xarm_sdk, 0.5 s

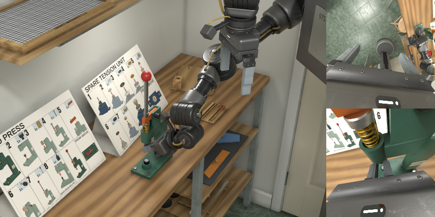R 672 -187 107, 54 -62 -57, -75 -66 0, 14. L 576 262 619, 0 0 -100, 0 -100 0, 110. Camera 1035 1192 1189, -25 -80 -54, -96 29 0
right.set_servo_cartesian([671.7, -187.2, 106.8, 179.6, -55.0, -48.1])
right.set_gripper_position(109)
left.set_servo_cartesian([575.6, 262.2, 618.5, -180.0, 0.0, 0.0])
left.set_gripper_position(850)

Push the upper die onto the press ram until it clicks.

right.set_servo_cartesian([670.1, -186.0, 99.4, 179.9, -55.1, -48.3])
right.set_gripper_position(39)
left.set_servo_cartesian([576.3, 262.1, 617.6, -180.0, 0.0, 0.0])
